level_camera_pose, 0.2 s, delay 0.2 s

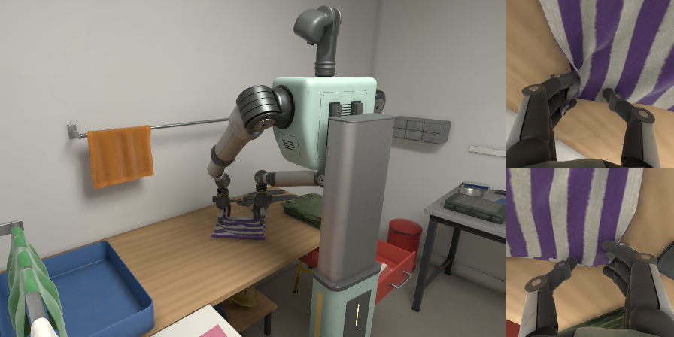R 44 737 1464, -2 100 3, -19 -4 98, 39, tips 0 -29 145, 23 27 147, 0 28 147, -23 27 147. L -154 738 1466, -3 98 17, -15 17 -97, 40, tips 0 29 145, 23 -28 147, 0 -28 147, -23 -28 146. Base. Camera 1550, 0 30 95, 100 -1 0
R511684616498600503481496598039t500500500i500500500m500500500r500500500 L461685617497598517485517403040t500500500i500500500m500500500r500500500 B500500500

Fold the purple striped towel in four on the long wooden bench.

R511681624493599511481488598048t500494500i500505500m500506500r500506500 L462681624495596527484526405048t500505500i500495500m500495500r500495500
